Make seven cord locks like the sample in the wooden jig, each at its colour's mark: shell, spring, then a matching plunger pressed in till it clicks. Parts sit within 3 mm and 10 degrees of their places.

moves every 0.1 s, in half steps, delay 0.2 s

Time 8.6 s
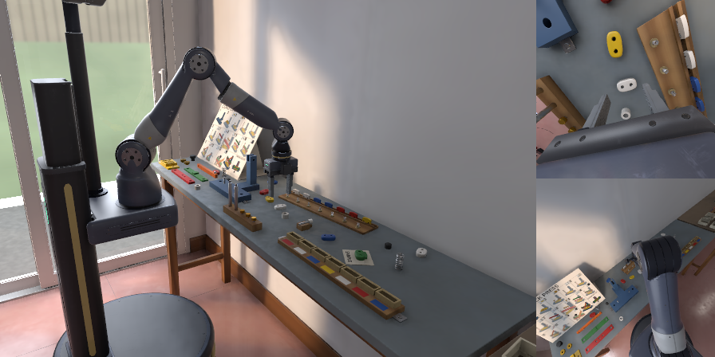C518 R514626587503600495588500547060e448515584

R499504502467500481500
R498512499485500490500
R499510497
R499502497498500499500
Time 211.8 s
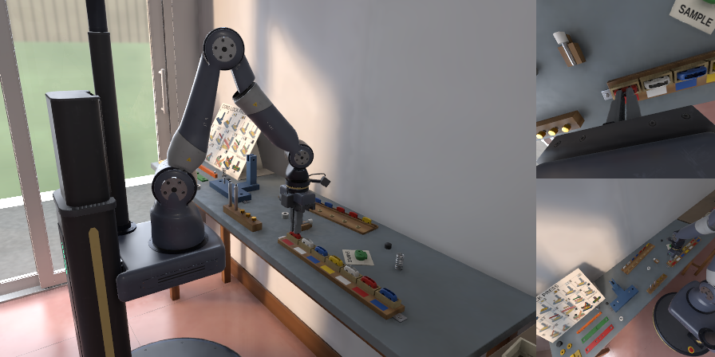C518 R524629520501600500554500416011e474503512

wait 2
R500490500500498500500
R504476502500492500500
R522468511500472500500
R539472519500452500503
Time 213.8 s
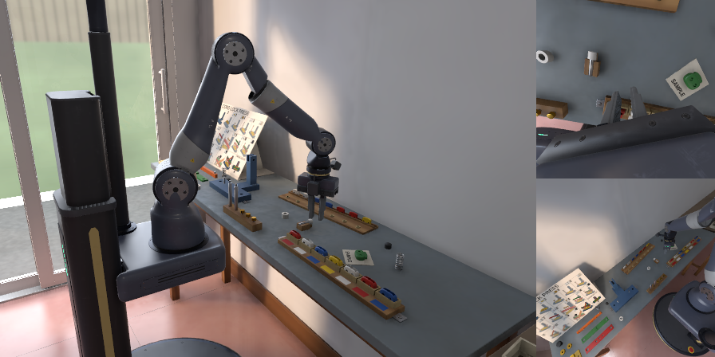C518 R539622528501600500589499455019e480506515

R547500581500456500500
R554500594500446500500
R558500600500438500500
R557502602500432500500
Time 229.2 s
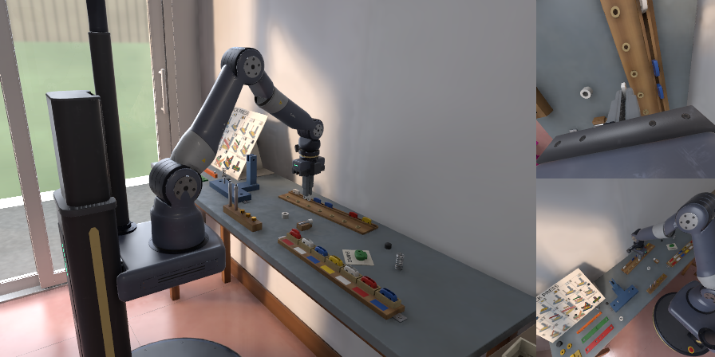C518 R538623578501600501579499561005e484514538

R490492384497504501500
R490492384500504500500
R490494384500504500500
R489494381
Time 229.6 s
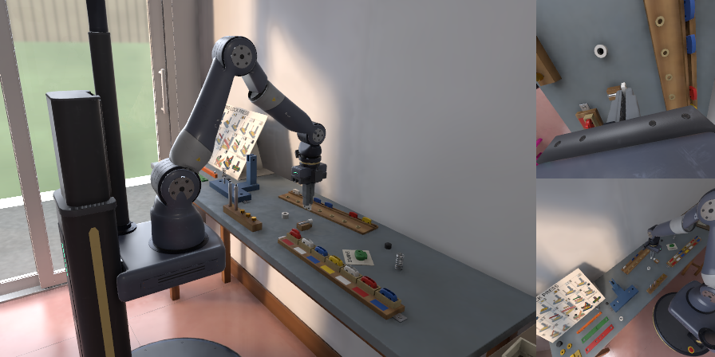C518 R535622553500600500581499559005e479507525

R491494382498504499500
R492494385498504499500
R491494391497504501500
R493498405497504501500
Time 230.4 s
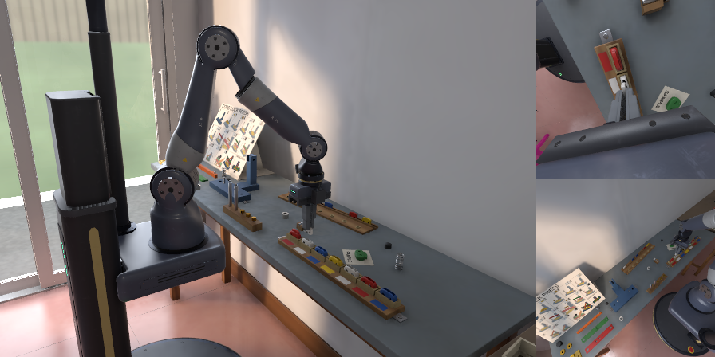C518 R532621508501600500584499555005e473502507

hold
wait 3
R499500502
hold
R500500500
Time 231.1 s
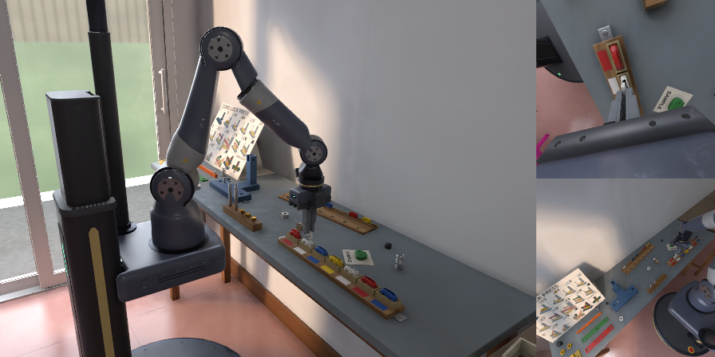C518 R532623508501600500584499555005e474503507

hold
R500500500
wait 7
R500508500
R500514500
R500518500
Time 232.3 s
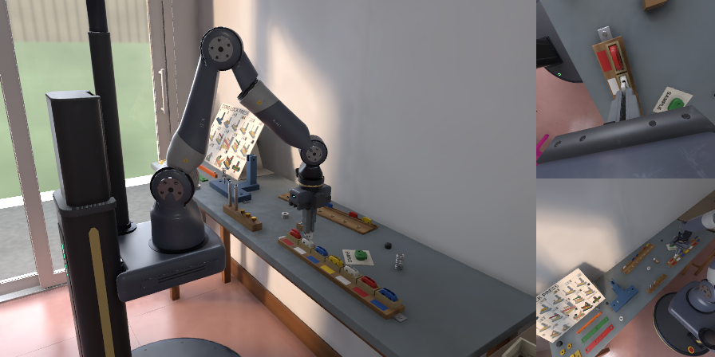C518 R532623508501600500584499555005e474503507

R498516499
R498514499
R500514500
R500512500
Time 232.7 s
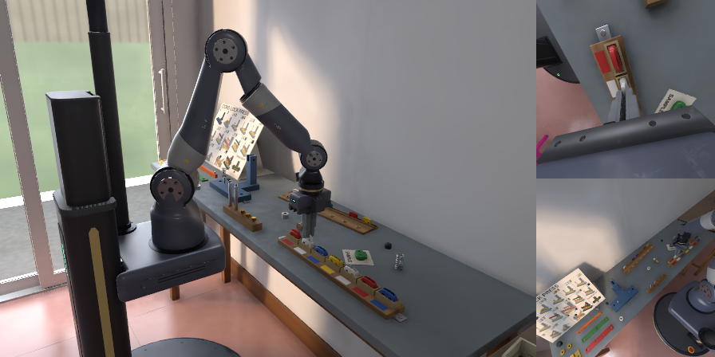C518 R532627508500600500584499555005e477504507

R500510500
R499510502
R499510502
hold
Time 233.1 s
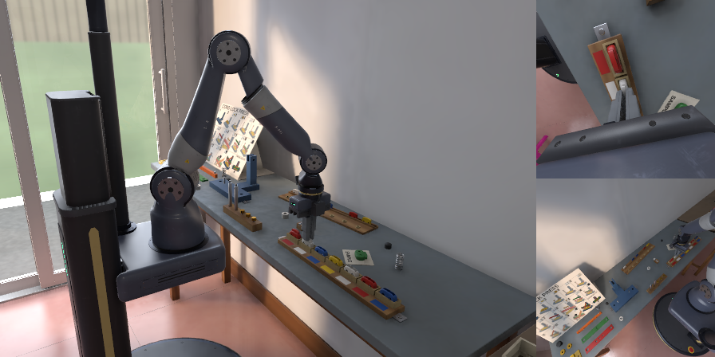C518 R532629508501600500584499555005e479505507

hold
R498504499
R498498499
R499494502
R499492502
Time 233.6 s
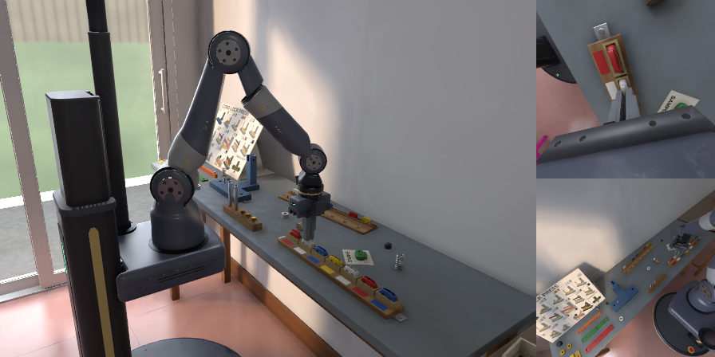C518 R532629508501600500584499555005e479505507

hold
R500496500
hold
hold
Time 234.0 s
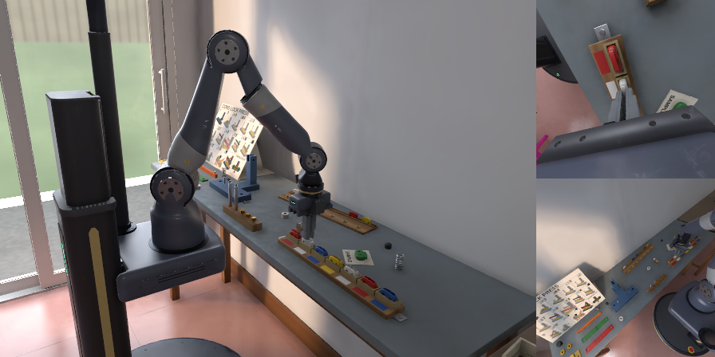C518 R532628508501600500584499555005e478505507

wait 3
R500504500
R500508500500500500513
hold
hold
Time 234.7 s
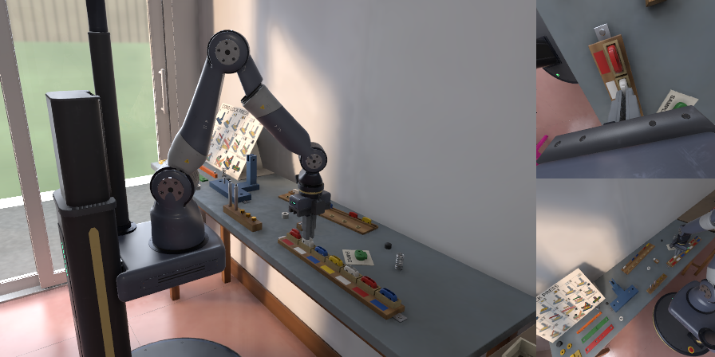C518 R532628508500600500584500555005e478505507

hold
R499496502
R500482504
R504470515
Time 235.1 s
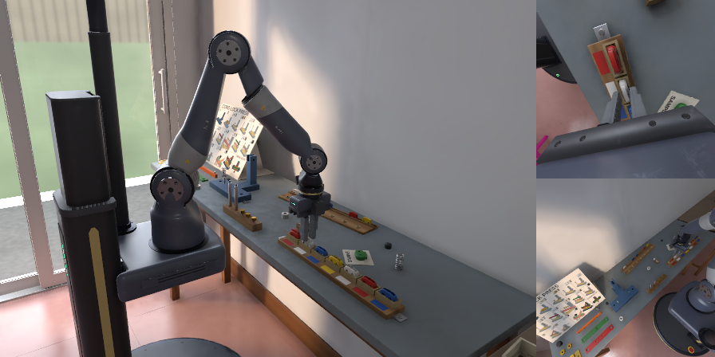C518 R532629508500600500584500555018e479505507

R517474555500496500500
R531484596500494500500
R537490614
R538494617500496500500
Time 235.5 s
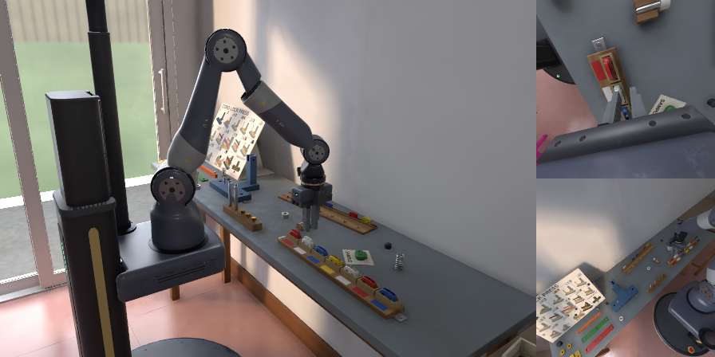C518 R535624516501600500583499556018e477504509

R539498615
R537500614503496499500
R538502617503494499500
R538502617
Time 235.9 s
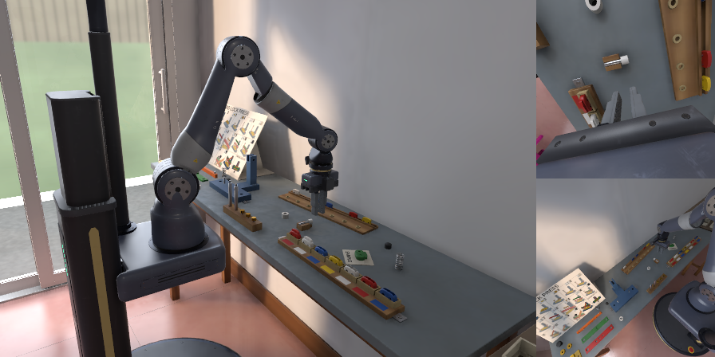C518 R543622542500600500581500558018e482508520

R537504614500496500500
R536506612500496500500
R535510606502496501500
R530514593503494499500
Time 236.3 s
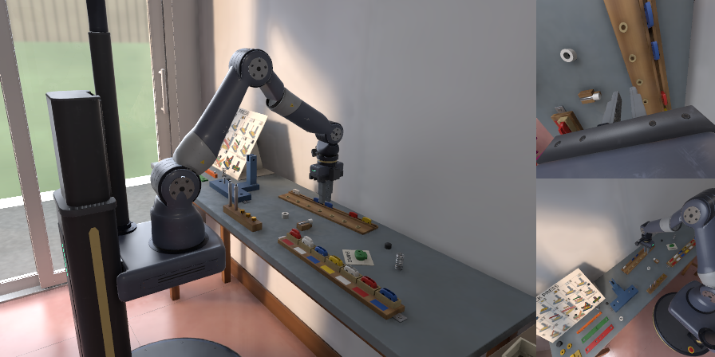C518 R552623567500600499579500561018e490515532

R519520561
R509524527
R504514506
R500504500
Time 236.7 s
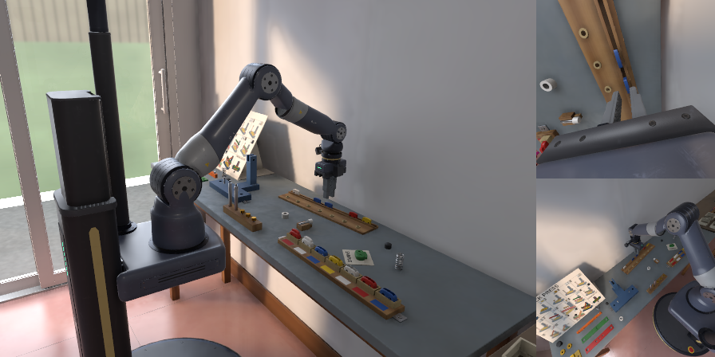C518 R557627584500600500577500564018e496525543

hold
hold
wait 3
R499496497
hold
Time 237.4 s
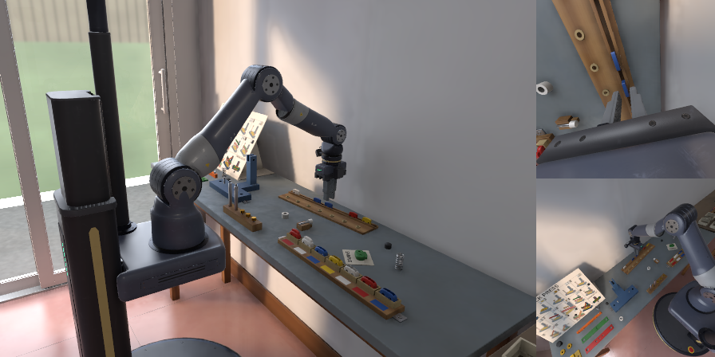C518 R557628585501600501577499564018e497527544

hold
hold
hold
hold
R499498497
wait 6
R499506497
R499512497
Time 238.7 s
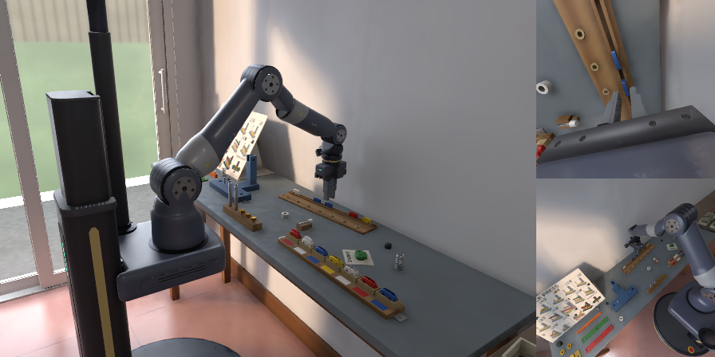C518 R557628585501600501577499564018e497526544

R499516497
R498516499
R498514499
R498508499
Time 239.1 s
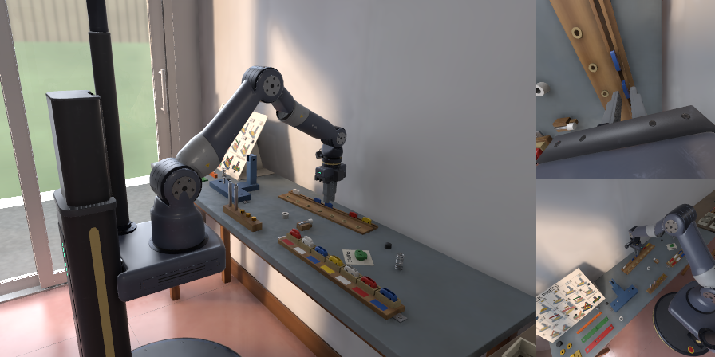C518 R558631584501600501577499564018e498527544

hold
R499500497
R499500497500500500482
hold
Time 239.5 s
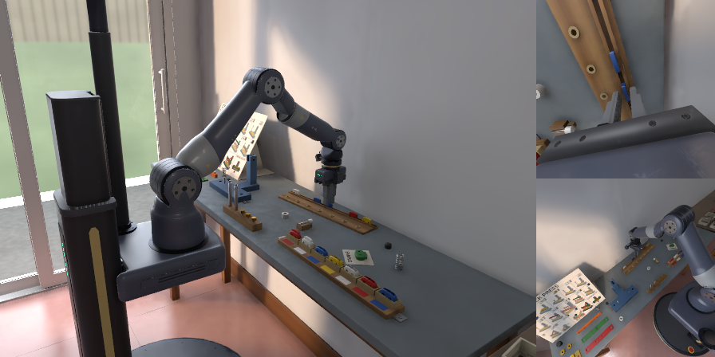C518 R557633585501600501577499564018e499528545

hold
hold
hold
hold
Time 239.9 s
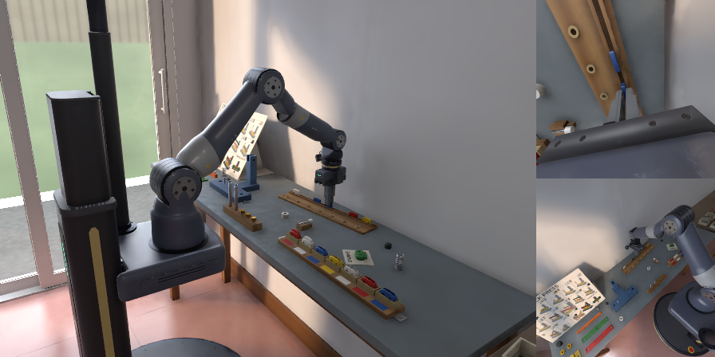C518 R558633584501600500577499564005e499528545

R500480500
R497464492
R491460455500502500500
R482464413500504500500
R479474389500504500500
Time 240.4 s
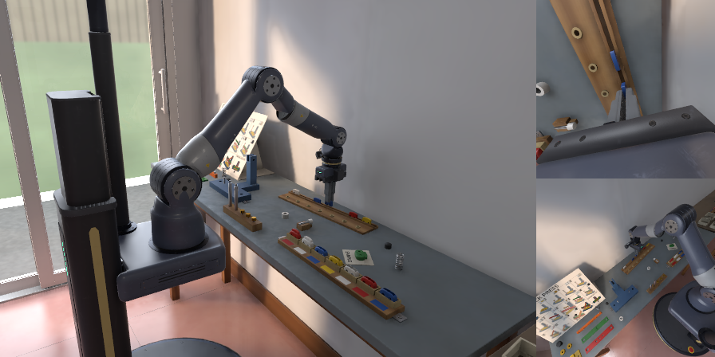C518 R557629584501600500577499564005e497526544

R476482381499504502500
R475488379499504502500
R475488379498504499500
R475490379498504499500
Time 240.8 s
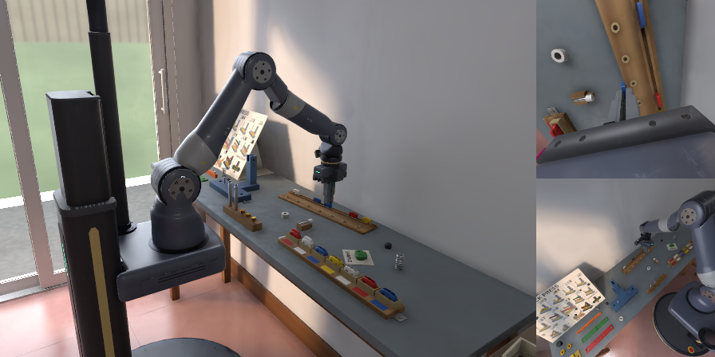C518 R553624562500600501579499561005e492516531

R477492379
R477492379500504500500
R476492381
R475492379497504501500
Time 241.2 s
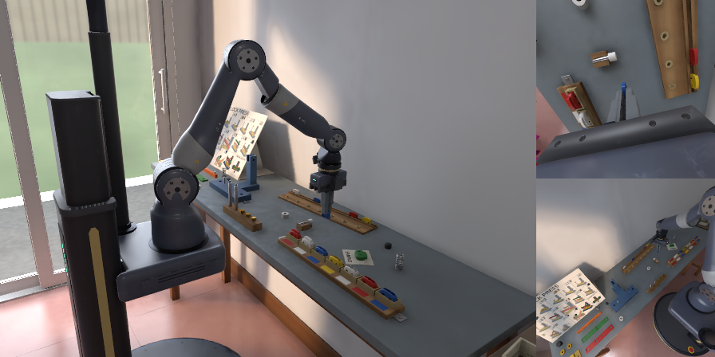C518 R548622536501600501581499559005e486509519

R477494379497504501500
R478494387500504500500
R480498401500504500500
R488508438
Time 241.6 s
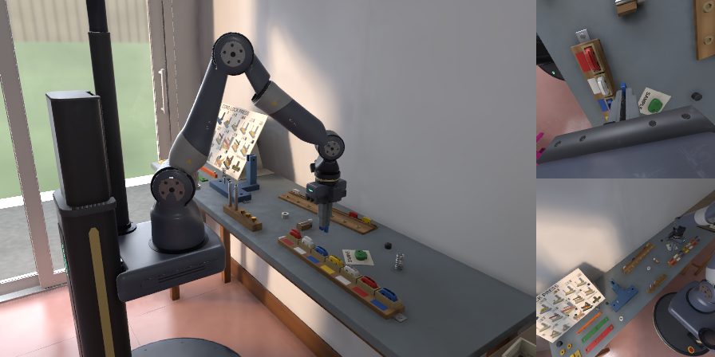C518 R543621509501600500582499557005e480506508

R496518476497502501500
R500516496
hold
hold
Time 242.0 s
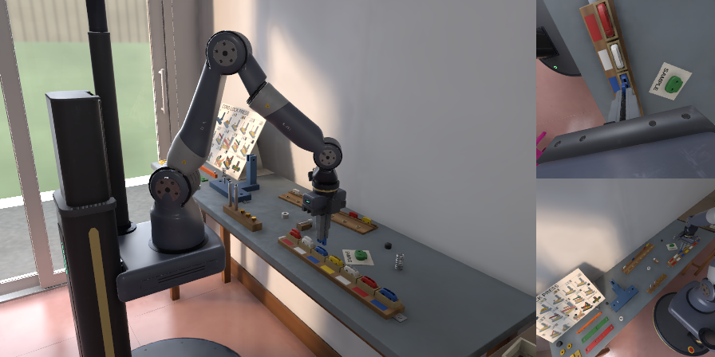C518 R540622495500600500584499555005e479505502

hold
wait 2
R501500503
hold
hold
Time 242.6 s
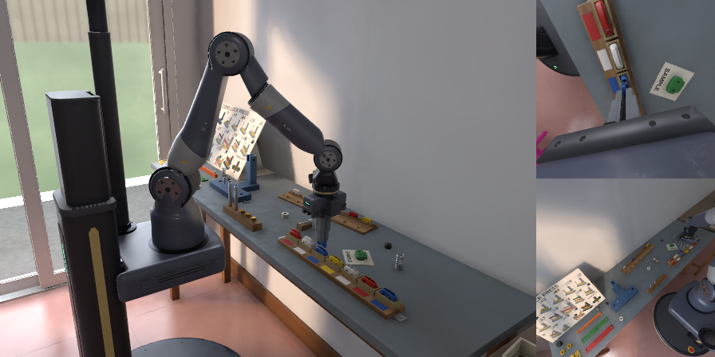C518 R540623495500600500584500555005e480506502

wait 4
R500508500
R500514500
R497516501
R497516501
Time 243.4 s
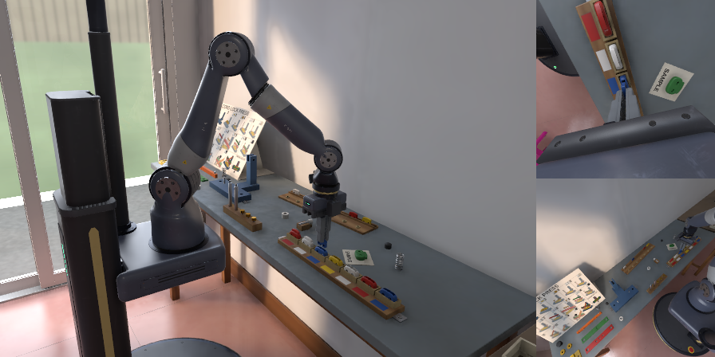C518 R540624495500600500584500555005e481506502

R500516500
R500514500
R500512500
R500510500
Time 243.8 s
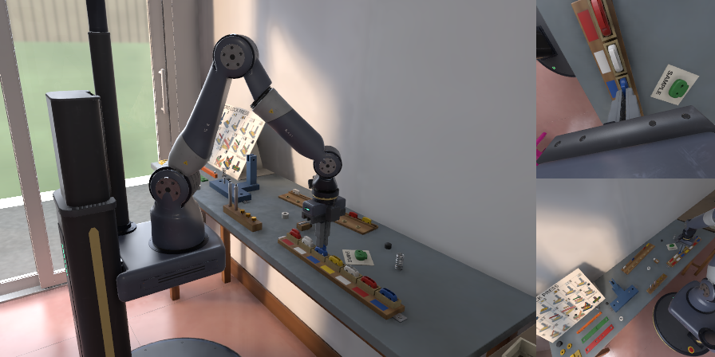C518 R540628496500600500584500555005e483507502

R500508500
R500510500
hold
hold
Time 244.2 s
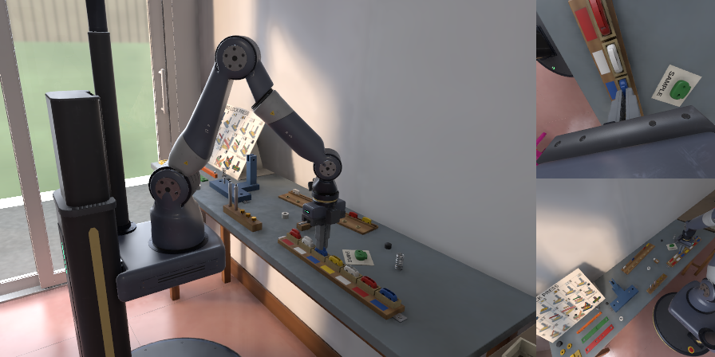C518 R540629495500600500584500555005e484508502

R500504500
R500498500
R500494500
R500492500
R500492500
R500496500
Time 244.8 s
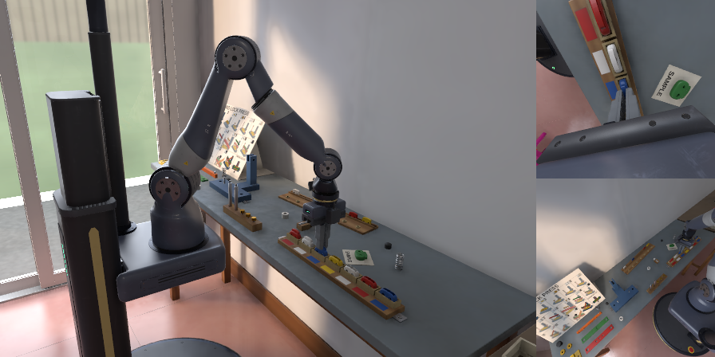C518 R540628495500600500584500555005e484508502

hold
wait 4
R500504500
R500506500501500498513
R500504500
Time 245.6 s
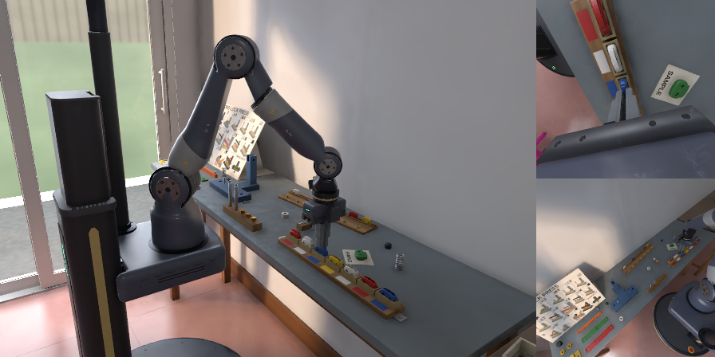C518 R540628495500600500584500555005e483507502

hold
hold
R499498502
R502484505500498500500
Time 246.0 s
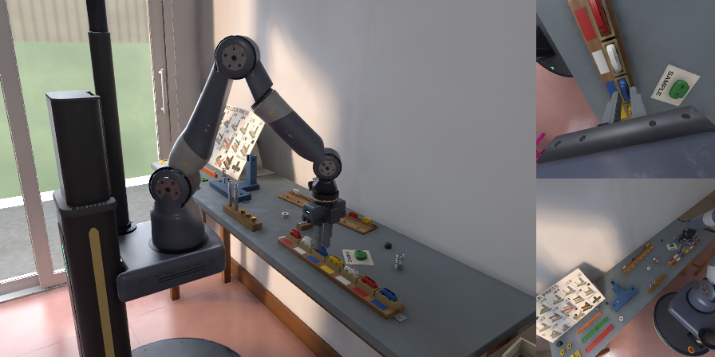C518 R540629495501600500584499555018e484508502

R512468517
R540470551500496500500
R565482585500494500500
R577492602500494500500
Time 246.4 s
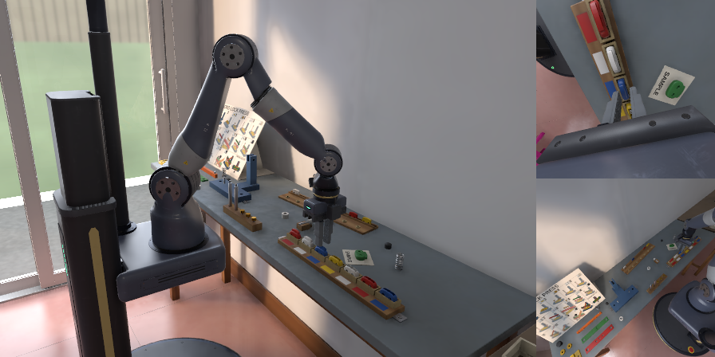C518 R541625497501600500583499555018e482507503

R578496603500496500500
R578500603500496500500
R577502602500496500500
R575502602503494499500
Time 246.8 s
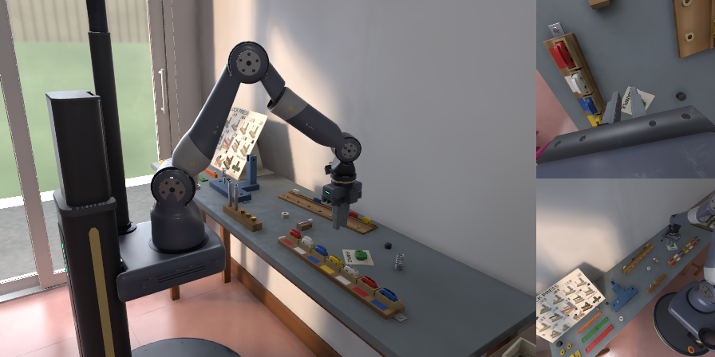C518 R557622517501600500581500558018e491512511

R576506600503494499500
R574510594501496498500
R565514585500496500500
R541520556500496500500
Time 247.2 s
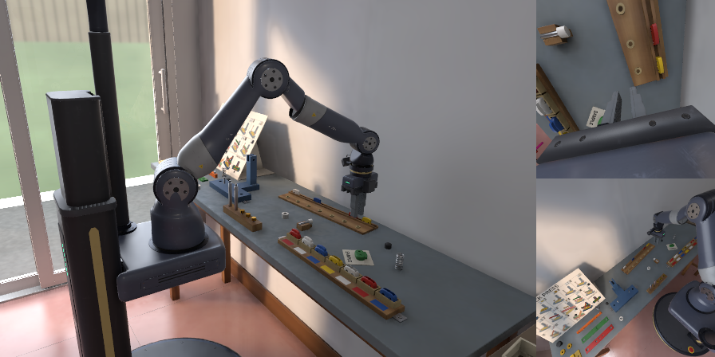C518 R574623540500600500579500562018e503523522

R519524525
R506516505
hold
hold
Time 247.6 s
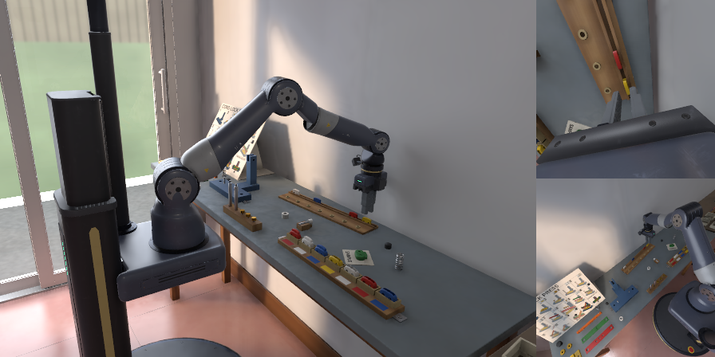C518 R584627553500600499577500563018e511534529

hold
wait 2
R497498496
hold
hold
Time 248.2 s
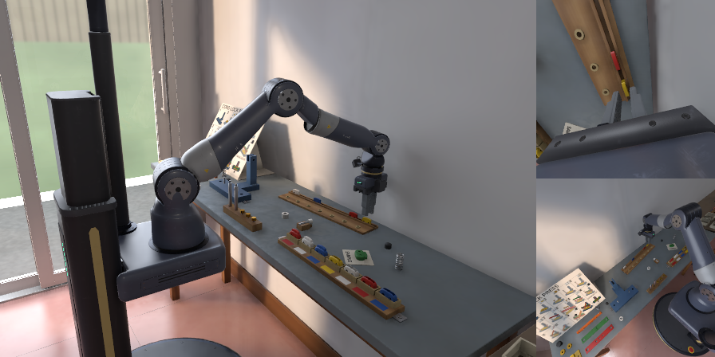C518 R584628553500600500577500563018e511534529

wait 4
R498504499
R498512499501498498500
R498516499
R498516499
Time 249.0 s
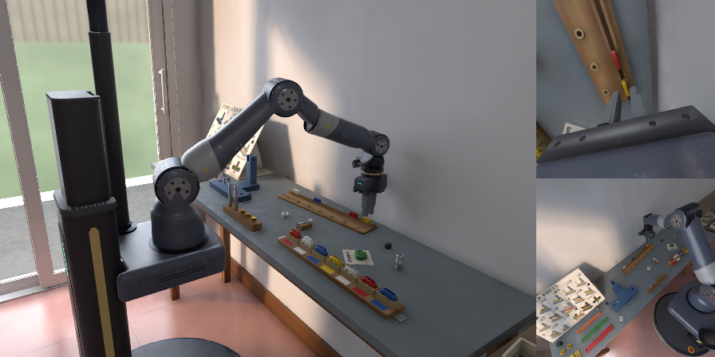C518 R584629553500600500577500564018e511534529

R498514499
R498508499
hold
hold
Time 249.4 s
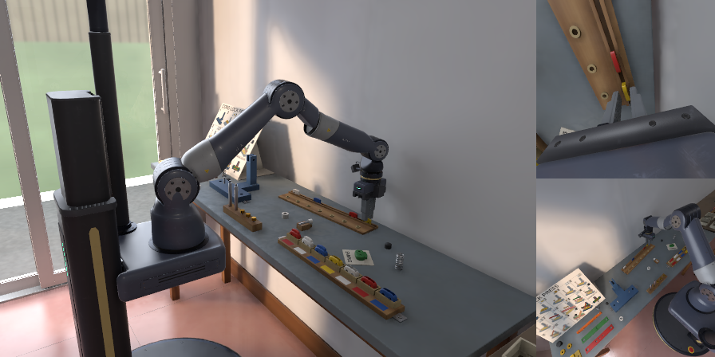C518 R584633553501600500577499564018e512535530

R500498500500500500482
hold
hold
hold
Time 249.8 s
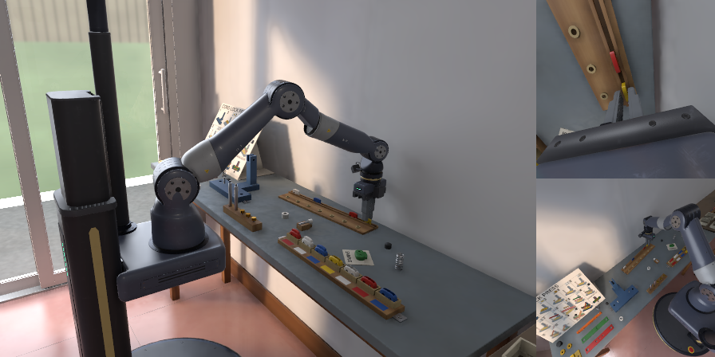C518 R584633553501600500577499564007e512536530

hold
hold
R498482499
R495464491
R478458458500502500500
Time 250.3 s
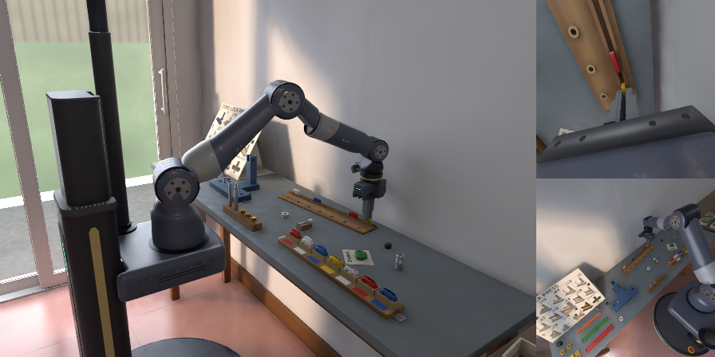C518 R584633553501600500577499564005e512536530

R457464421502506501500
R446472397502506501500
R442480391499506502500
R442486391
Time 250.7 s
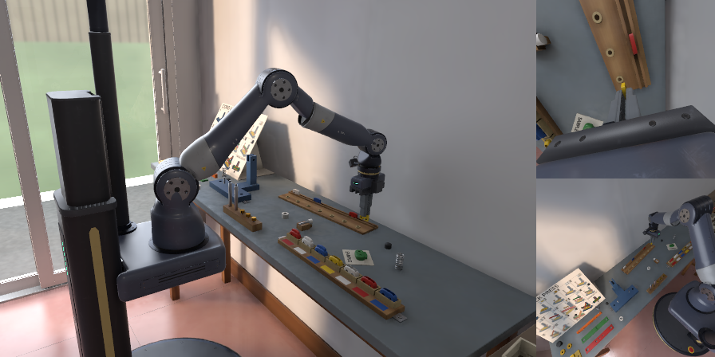C518 R578625541501600501578499562006e507527524

R442488391498504499500
R443490389500504500500
R441490389499504502500
R442490391499504502500
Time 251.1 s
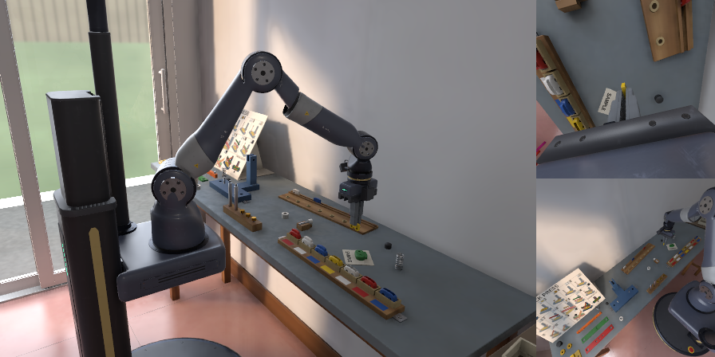C518 R565622517501600501580499559005e497516513

R444492392498506499500
R445492395498506499500
R451496409499504502500
R471508446499502502500
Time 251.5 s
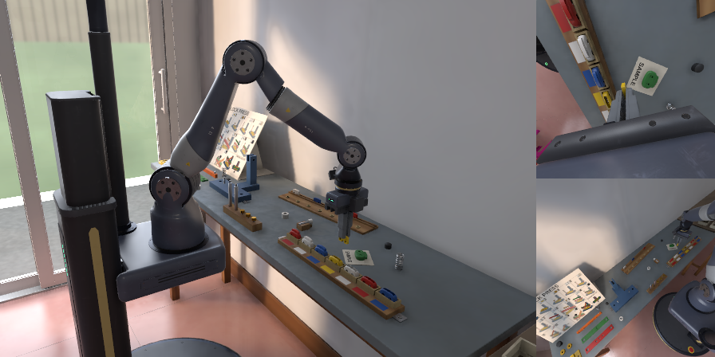C518 R553620493501600500583499556005e488510502

R490518479
R497514496
hold
R500500500
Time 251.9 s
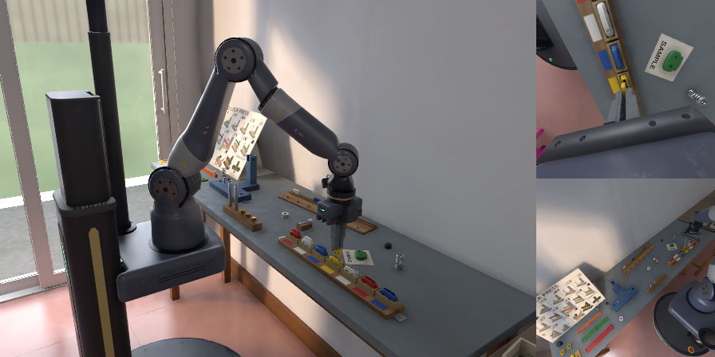C518 R548623483500600500583500555005e485509497

hold
hold
hold
R499500502
R501500503
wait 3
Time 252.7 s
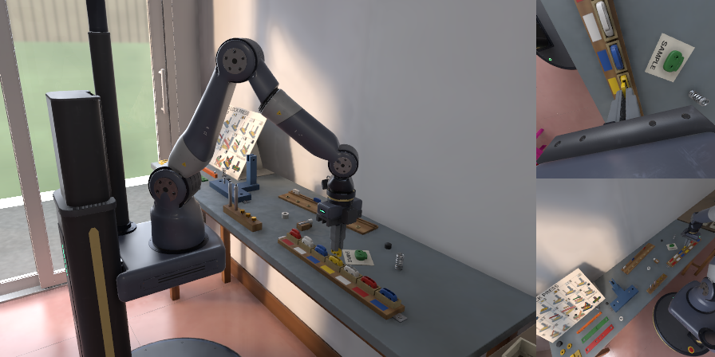C518 R548623483501600500583500555005e486509497

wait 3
R497506501
R497514501
R500518500
R500518500
R500516500
